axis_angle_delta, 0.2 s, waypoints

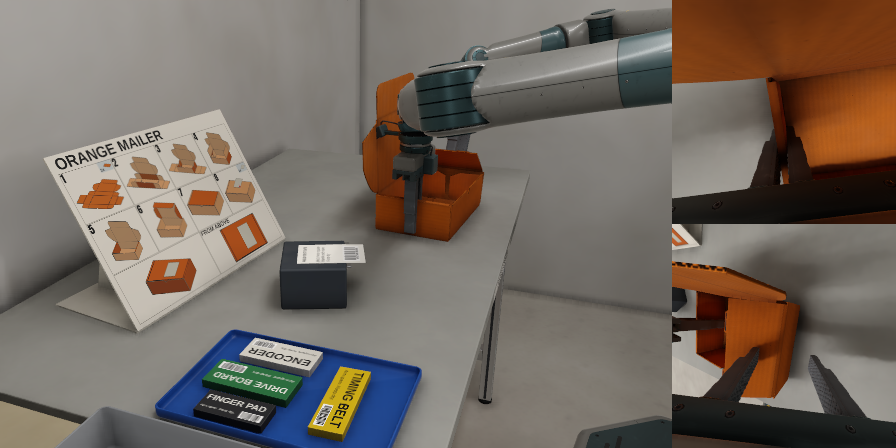R 663 -166 875, -4 54 -84, 6 -84 -54, 76. L 645 118 802, 0 1 -100, 7 -100 -1, 9. Base. Camera 152 1242 1292, 48 -79 -37, -86 -52 -1

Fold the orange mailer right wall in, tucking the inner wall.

right position: -0.3 4.4 -0.6; rotation: -1.00 -0.07 0.07 7.8; gripper: 8.0
left position: 0.0 -0.2 -0.4; rotation: -0.20 0.97 -0.12 0.2; gripper: 0.8
base: 0.0 0.0 0.0
